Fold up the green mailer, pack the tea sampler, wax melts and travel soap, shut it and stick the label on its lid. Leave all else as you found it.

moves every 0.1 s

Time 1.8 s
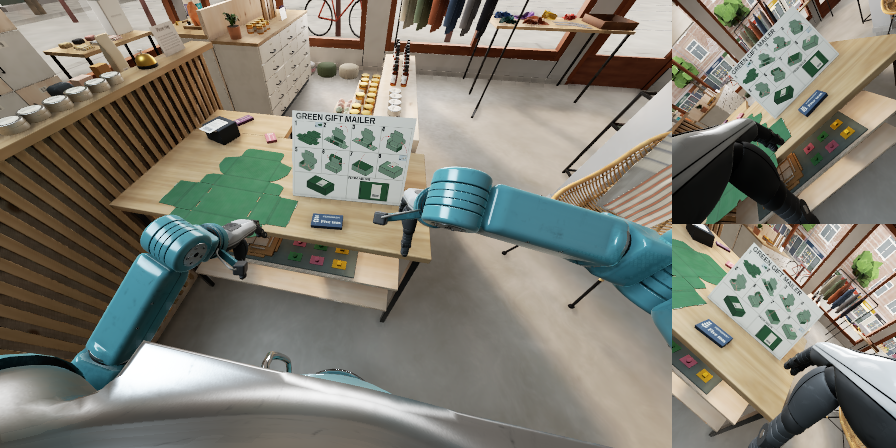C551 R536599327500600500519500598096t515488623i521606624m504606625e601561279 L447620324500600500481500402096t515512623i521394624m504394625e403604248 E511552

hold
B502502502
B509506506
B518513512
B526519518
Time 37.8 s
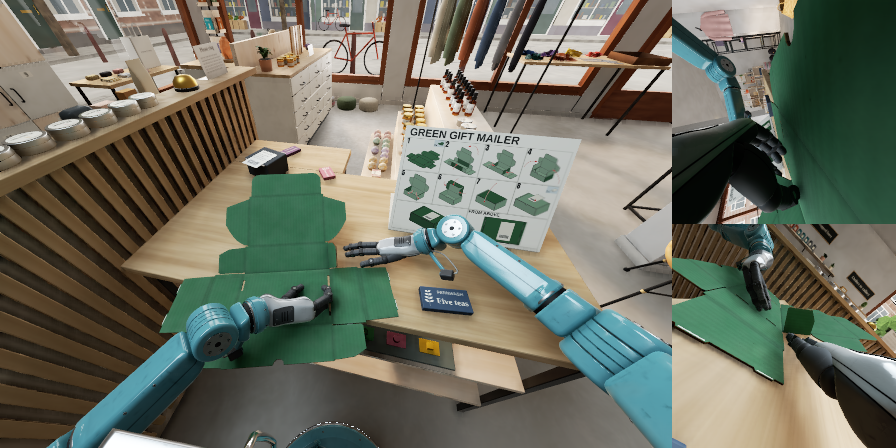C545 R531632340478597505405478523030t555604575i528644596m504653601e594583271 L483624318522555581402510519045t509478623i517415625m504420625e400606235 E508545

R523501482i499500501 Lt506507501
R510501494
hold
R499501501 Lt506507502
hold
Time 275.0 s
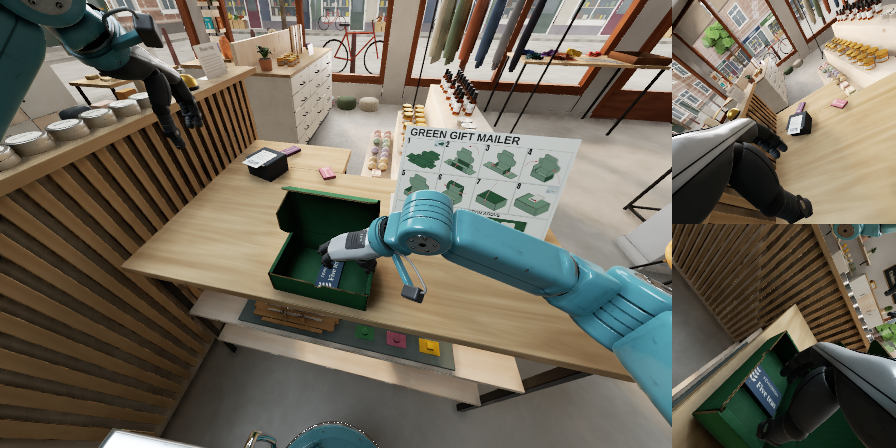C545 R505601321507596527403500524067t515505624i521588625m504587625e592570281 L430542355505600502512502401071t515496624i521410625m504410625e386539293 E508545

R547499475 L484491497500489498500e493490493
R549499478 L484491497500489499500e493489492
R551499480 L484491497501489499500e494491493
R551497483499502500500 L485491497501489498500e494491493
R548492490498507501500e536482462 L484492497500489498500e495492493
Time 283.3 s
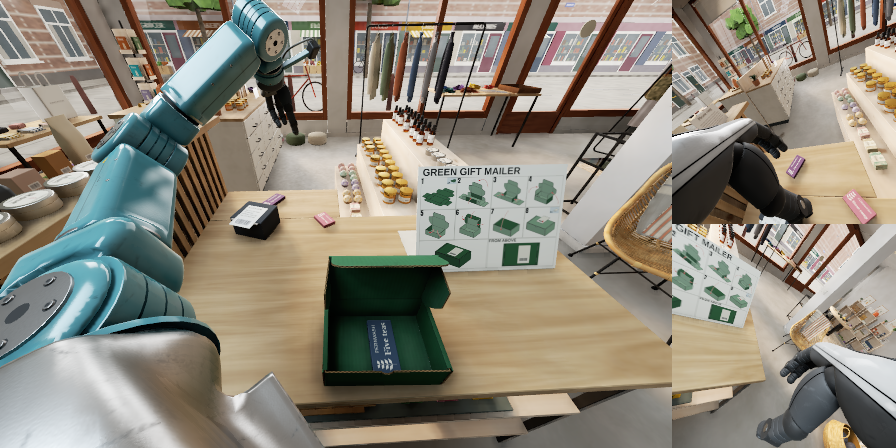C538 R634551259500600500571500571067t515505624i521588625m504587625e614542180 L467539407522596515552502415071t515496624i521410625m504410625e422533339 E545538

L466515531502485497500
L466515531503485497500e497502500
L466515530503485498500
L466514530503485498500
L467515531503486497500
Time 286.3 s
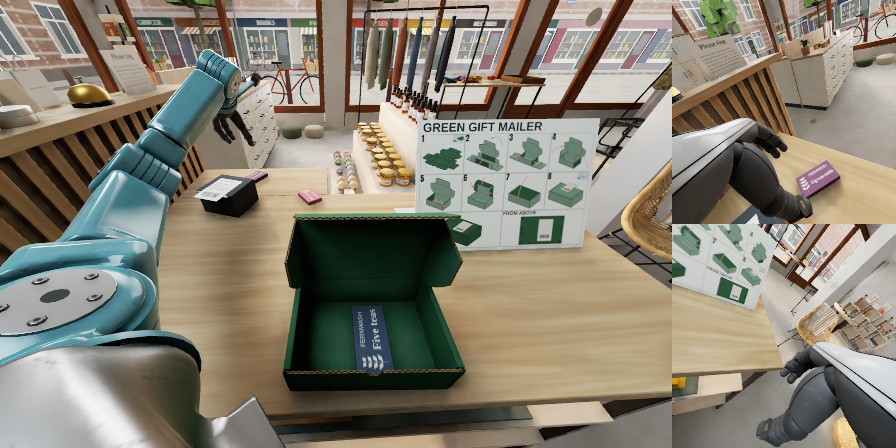C538 R623552248499600499571501571067t515505624i521588625m504587625e611551177 L425554426519593532586500449071t515496624i521410625m504410625e416543336 E545538

R499520499e506526505 L499520499e499525502
R499516499500500499500e506523507 L499516499e500524503
R499508499e506517508 L499509499e503521504
Re503509506 L499503499501500500500e502512504
hold
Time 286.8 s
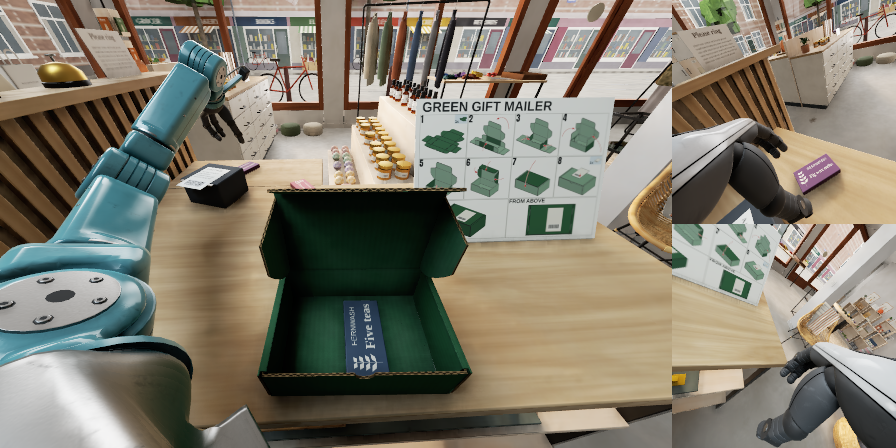C538 R619549244500600499571501571067t515505624i521588625m504587625e610551176 L420551422519593532586500449071t515496624i521410625m504410625e413544333 E545538

hold
hold
R501502500 L501502501
hold
L497508508499499500500
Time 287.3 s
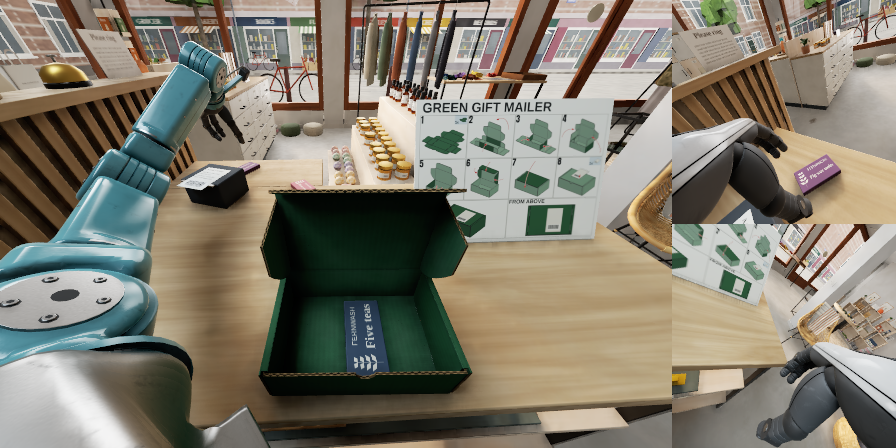C538 R619549244500600499571501571067t515505624i521588625m504587625e610552176 L421551422519593532586500449071t515496624i521410625m504410625e413544334 E545538

L492521521
L490531530498499501500
L490533531498499501500
R500500500 L494534525499499501500
L499536516500499501500
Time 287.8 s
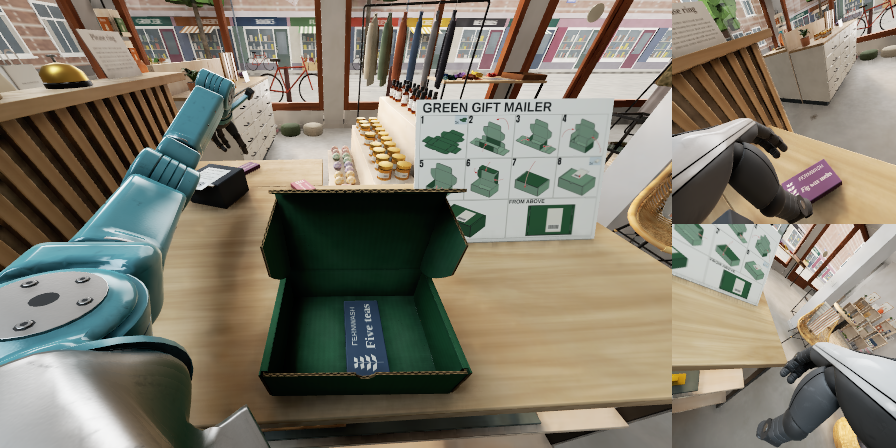C538 R619549244500600499571501571067t515505624i521588625m504587625e610552176 L416565435518594530587499450071t515496624i521410625m504410625e424546339 E545538

L501535509
L502531505
L502526503
L502523502
L501516501
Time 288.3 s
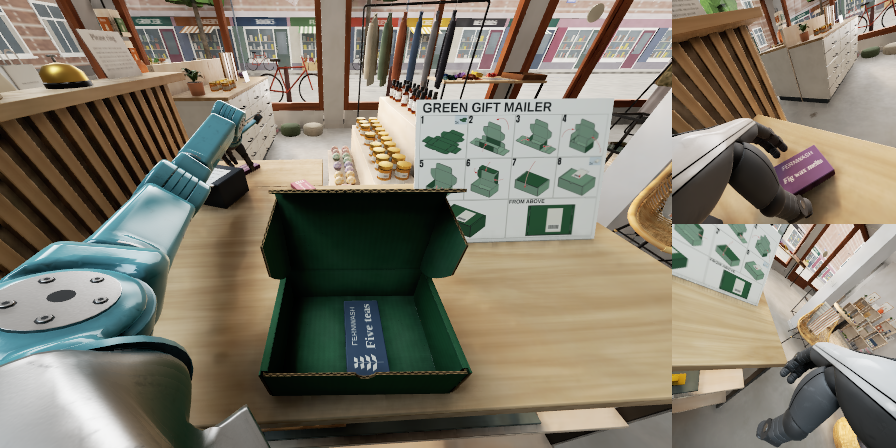C538 R619549244500600499571501571067t515505624i521588625m504587625e610552176 L417581438517594530587500451071t515496624i521410625m504410625e426551339 E545538

L500507501
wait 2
L500503500
Lm500498501
hold
Lt500495500i500504500m500503501
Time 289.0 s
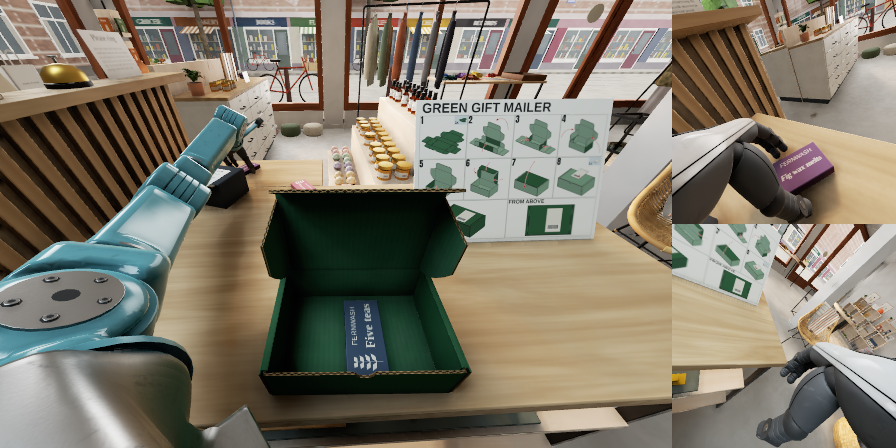C538 R619549244500600499571501571067t515505624i521588625m504587625e610552176 L417582438516594531587501451071t515497624i521410625m504411625e426552339 E545538

Lt500494500i500506500m500505501
Lt500494500
Lt500495500i500505500m500505500
Lt500495500i500505500
Lt500495500i500505500m499505500
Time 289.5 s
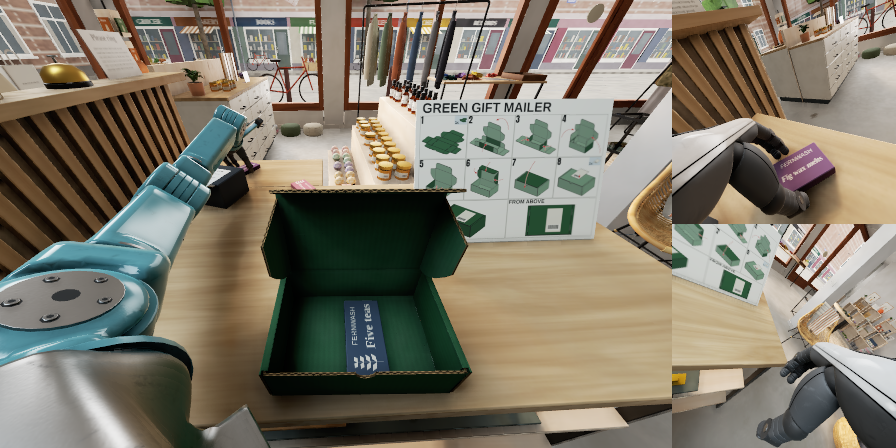C538 R619549244500600499571501571067t515505624i521588625m504587625e610552176 L417582438516594531587501451058t515489624i521418625m505413625e425552339 E545538

Lt500496500i500505500m499505500
Lt500496500i500505500
Lt500496500i500505500
Lt500501500i499500500m500505500
Li500499500
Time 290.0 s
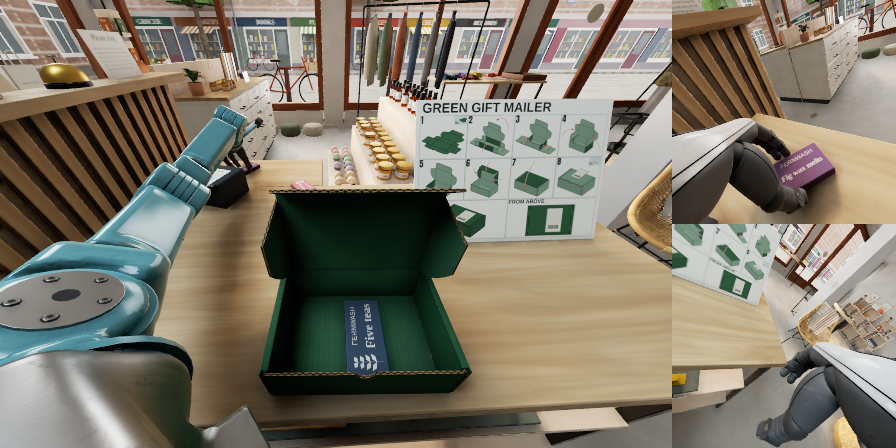C538 R619549244500600499571501571067t515505624i521588625m504587625e610552176 L417582438516594531587501451052t515486624i521422625m505416625e425552339 E545538

hold
Lm499505501
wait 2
Lm500505500
hold
Lm500505500
Lm499505500
hold
Lm499505500
hold
Lm500505500
hold
Lm500505500
hold
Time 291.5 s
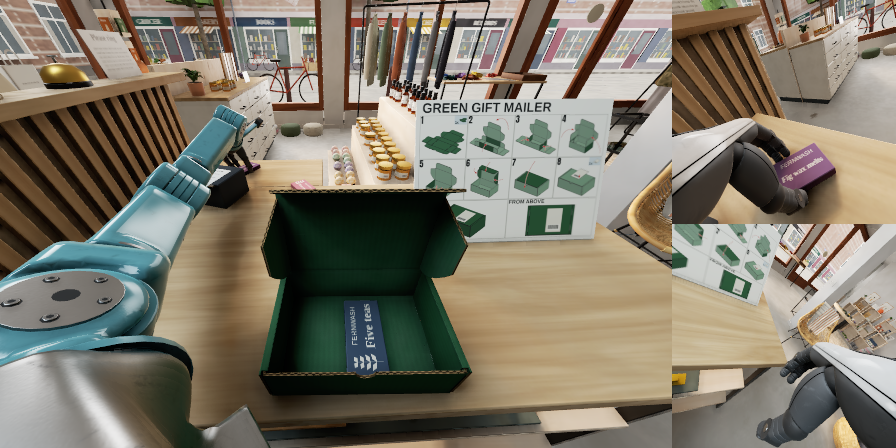C538 R619549244500600499571501571067t515505624i521588625m504587625e610552176 L417582438516594531587501451049t515487624i521422625m505423625e425552339 E545538

hold
Lt500496500i500502500m499500500
Lt500492500i500505500m499501500
Lt500488499i500507499m500503500
Lt500490499
Lt500490499i499507499m500506500
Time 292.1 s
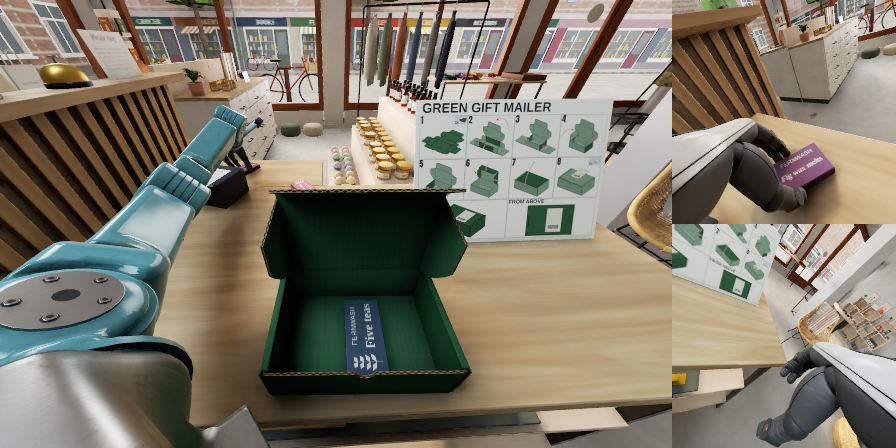C538 R619549244500600499571501571067t515505624i521588625m504587625e610552176 L417582438517594531587501451046t515484624i521424625m505423625e426552339 E545538

Li499507499
Lt501490499m499505500
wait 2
L501497500
L501487499
L500476498
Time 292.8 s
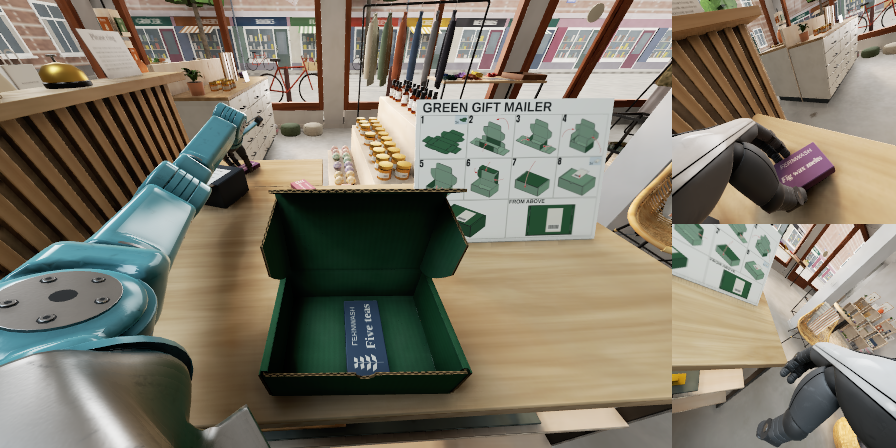C538 R619549244500600499571501571067t515505624i521588625m504587625e610552176 L417580438517594530587500451045t515484625i521424625m504424626e426551339 E545538

L498469497
L497466496
L496463494
L496460492
L495459491
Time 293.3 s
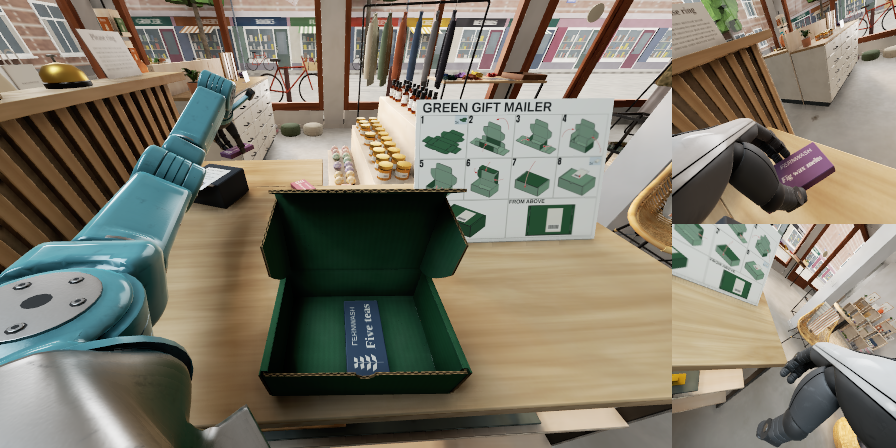C538 R619549244500600499571501571067t515505624i521588625m504587625e610552176 L416562435517594530587500451045t515484625i521424625m504424626e426544340 E545538

L496470494
L499486497
hold
Lt499490498m501505498
hold
